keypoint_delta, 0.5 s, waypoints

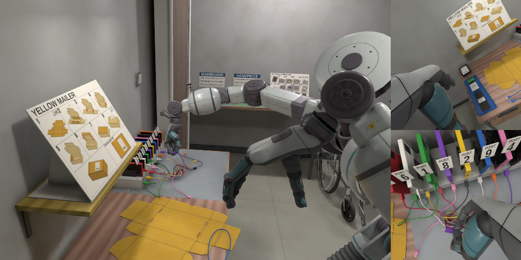R -84 689 1497, 39 58 -72, -44 80 41, 0, tips 25 51 134, 29 67 136, 9 56 78. L 152 346 539, 0 100 0, 100 0 -8, 119, tips 21 14 152, 30 -130 154, 6 -130 154. Base. Camera 825, 1 35 94, 100 -2 0

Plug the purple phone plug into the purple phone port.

R490531542450446456457451452t501512493i501488493m500501499 L500500500 B500500500
